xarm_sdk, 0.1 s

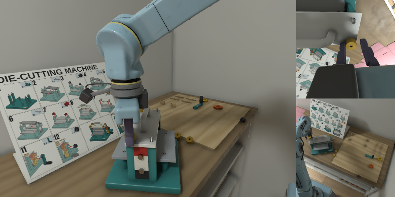R 488 240 145, -1 0 -100, -74 68 1, 33. Base. Camera 226 464 336, 64 -70 -32, -75 -66 -3
arm.set_servo_cartesian([487.7, 240.2, 144.7, 179.6, 0.0, -132.7])
arm.set_gripper_position(394)
base.move(0.0, 0.0, 0.0)

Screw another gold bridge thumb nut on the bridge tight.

arm.set_servo_cartesian([490.8, 242.0, 144.7, 179.6, 0.0, -116.2])
arm.set_gripper_position(457)
base.move(0.0, 0.2, 0.0)
